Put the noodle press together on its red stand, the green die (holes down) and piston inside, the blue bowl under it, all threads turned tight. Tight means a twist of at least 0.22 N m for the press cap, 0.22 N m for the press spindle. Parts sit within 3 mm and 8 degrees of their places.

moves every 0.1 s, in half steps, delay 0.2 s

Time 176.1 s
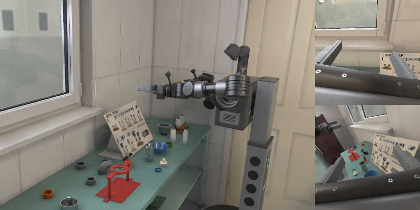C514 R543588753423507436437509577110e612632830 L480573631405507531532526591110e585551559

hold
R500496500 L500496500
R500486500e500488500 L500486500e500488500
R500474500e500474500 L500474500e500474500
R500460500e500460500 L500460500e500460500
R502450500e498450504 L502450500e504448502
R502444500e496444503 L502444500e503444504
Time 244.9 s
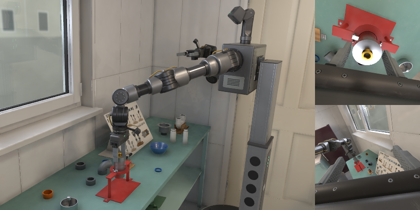C514 R543536753423507436437509577110e612579830 L460647579500600500500500400071e511556603

L500500500500382500500e502498498
L500500500500416500500
L500500500500460500500
hold
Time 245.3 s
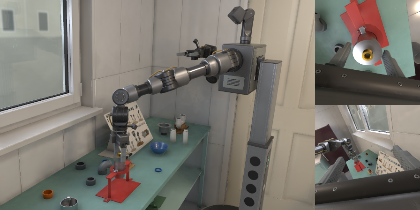C514 R543536753423507436437509577110e612579830 L460647579501600500564500424071e511556603

L502498500500500500460
L502498500500500500460
L500500498500500500460
L500500500500500500460
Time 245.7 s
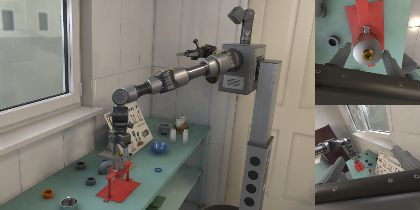C514 R543536753423507436437509577110e612579830 L460647579501600500571500429067e511556603

L500500500500504500490
L500500500500538500490
L500500500500582500490
L500500500500610500500
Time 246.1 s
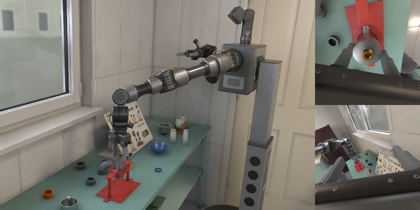C514 R543536753423507436437509577110e612579830 L460647579501600500565499424059e511556602

L500500500500618500500
L500500500500620500500
L500500500500618500500
L500500500500618500500
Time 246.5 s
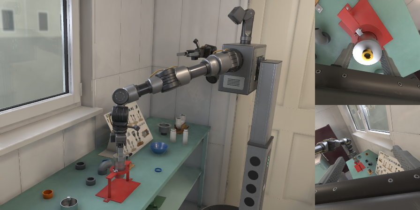C514 R543536753423507436437509577110e612579830 L460647579500600500503500400059e513553599

L500500500500620500500e501480490
L500500500500620500500
L500500500500620500500
L500500500500618500500
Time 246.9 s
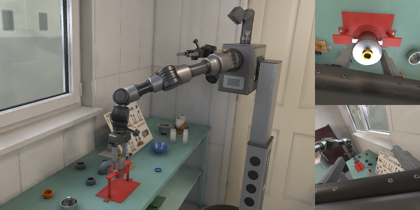C514 R543536753423507436437509577110e612579830 L460647579500600499422500438059e513549597

L500502500500618500500
L500502500500618500500
L500502500500620500500e498498500
L500502500500620500500
